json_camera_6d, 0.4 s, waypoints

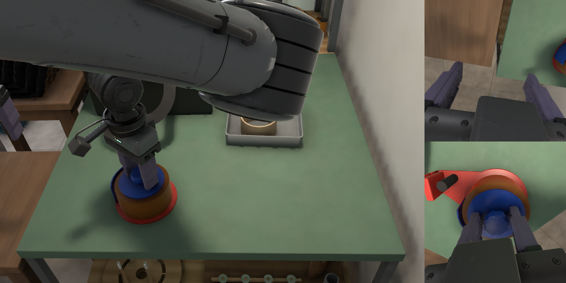R -136 62 744, 5 73 69, 77 41 -49, 44. L -389 -19 676, 6 73 68, 100 -1 -7, 94. Camera 1397, -6 -73 -68
{"right": {"position": [-0.136, 0.062, 0.744], "rotation": [0.640, -0.552, 0.534, 0.766, 0.410, -0.495], "gripper": 0.044}, "left": {"position": [-0.389, -0.019, 0.676], "rotation": [0.043, -0.685, 0.728, 0.997, -0.012, -0.071], "gripper": 0.094}}

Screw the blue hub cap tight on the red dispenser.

{"right": {"position": [-0.136, 0.058, 0.740], "rotation": [0.641, -0.551, 0.534, 0.766, 0.410, -0.496], "gripper": 0.071}, "left": {"position": [-0.389, -0.019, 0.677], "rotation": [0.043, -0.685, 0.728, 0.997, -0.012, -0.071], "gripper": 0.094}}
